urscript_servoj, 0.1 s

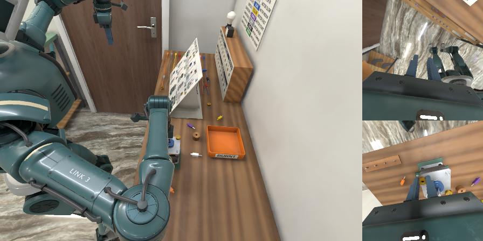R joints 88 59 -93 123 -94 86 -84, 374 -220 128, 1 1 -100, 51 86 1, 18. L joints 121 68 -93 116 -68 107 35, 360 299 324, 1 -1 -100, -27 -96 0, 23. Torso joints 438. Base. Camera 221 -582 687, 37 58 -72, 87 -48 7
servoj([1.5327, 1.0247, -1.6243, 2.1535, -1.6374, 1.5029, -1.4708]) # right
rq_move(214) # right
servoj([2.1167, 1.1878, -1.6218, 2.0204, -1.1802, 1.8741, 0.6156]) # left
rq_move(201) # left
set_torso([0.438])
set_base([0.000, 0.000, 0.0000])

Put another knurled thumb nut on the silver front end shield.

servoj([1.5177, 1.0236, -1.6317, 2.1512, -1.6551, 1.4904, -1.4707]) # right
rq_move(234) # right
